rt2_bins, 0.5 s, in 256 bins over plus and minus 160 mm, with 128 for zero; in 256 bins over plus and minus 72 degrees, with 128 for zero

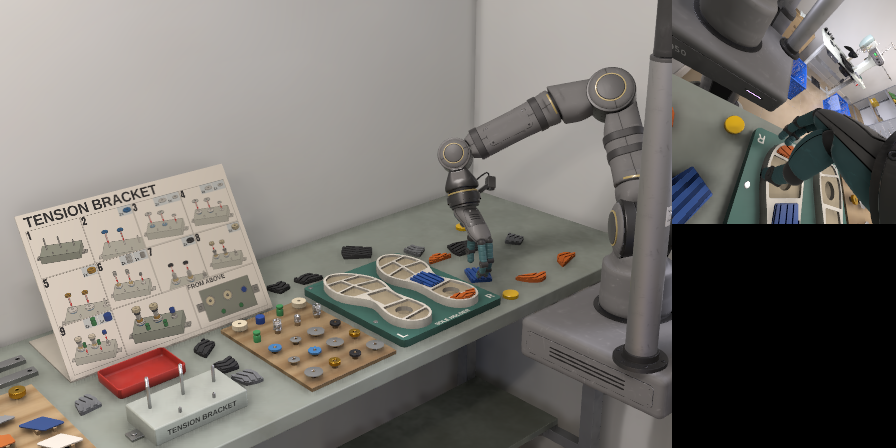R 318 152 73, 10 -4 -99, -92 38 -11, 44, tips 12 11 105, 17 68 105, 3 68 105. Base. Camera -846 1410 844, 73 -57 -37, -63 -78 -4

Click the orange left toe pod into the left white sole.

0 128 49 115 131 135 110 113 128 128 128 128 128 128 128 128 128 128 128 128
